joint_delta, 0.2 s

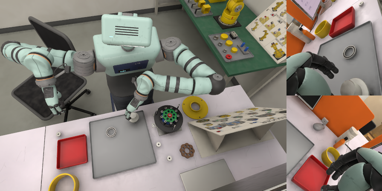R joints 119 130 -56 142 137 -99 80, 379 -331 243, 0 0 -100, 100 -9 0, 19, tips 13 24 104, 20 55 105, 5 56 105. L joints 113 47 -70 134 91 -86 93, 404 -42 102, 0 0 -100, -64 77 0, 49, tips 13 -9 105, 20 -70 105, 5 -70 105. Torso joints 82. Base. Camera 732 -68 832, -49 12 -86, 23 97 1

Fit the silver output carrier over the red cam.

R498500494503493506499501t500500500m500500500 L456488488503452494502501t500500500i500500500m500499500 T502 B500500500
